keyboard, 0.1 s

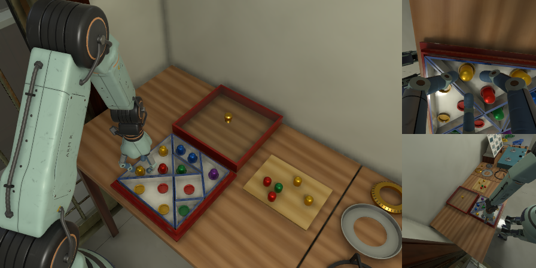R -202 860 630, 0 100 0, 89 0 45, 42, tips 0 -29 147, 25 14 147, -26 14 147. Base. Camera 920, -1 75 66, 100 1 0

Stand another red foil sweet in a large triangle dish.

> d23 r4 s2 e2 z2
